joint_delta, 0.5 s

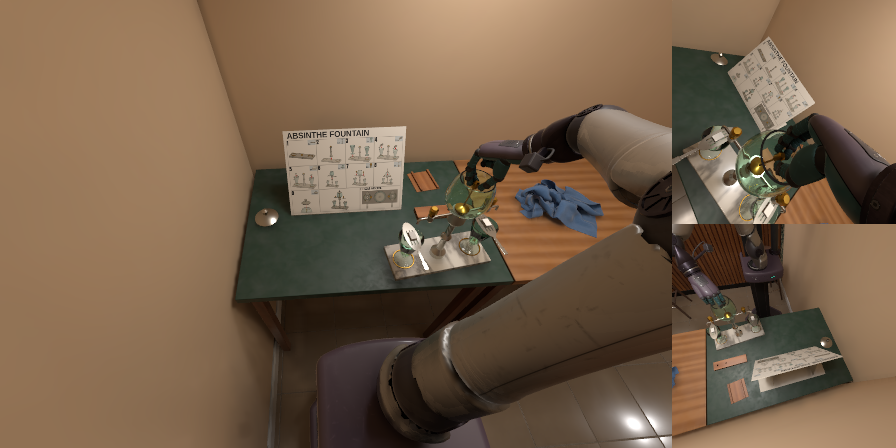R joints 75 20 38 94 29 59 -84, 461 -229 340, 4 1 -100, 86 50 4, 8, tips 14 33 124, 23 58 125, 5 54 125, -10 43 55, -22 42 51. Torso joints 778. Base. Camera 16 146 796, 61 -5 -79, -8 -100 0

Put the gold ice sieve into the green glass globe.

R500499500498500503502513t501497500i500507500m501512500r500498506l501497507 B500500500
